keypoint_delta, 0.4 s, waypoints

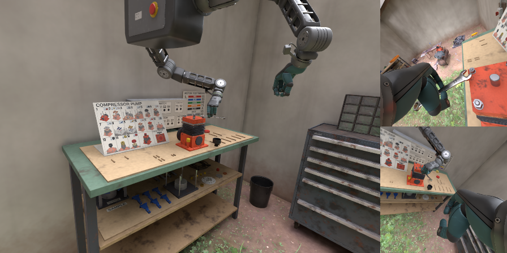R 360 43 741, -1 100 0, -6 0 100, 7, tips 17 31 106, 18 62 107, 7 44 74, -10 40 66. L 131 212 1083, -4 100 -5, 33 6 94, 2, tips 18 -34 106, 18 -57 107, 7 -45 62, -10 -43 55. Base. Camera 425, 2 24 97, 100 -6 0

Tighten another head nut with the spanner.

R500500500500500505501500496t500500500i500500500m500500499r500500500 L498518503498499495505500502t501493497i501506497m500500500r500500500 B500500500
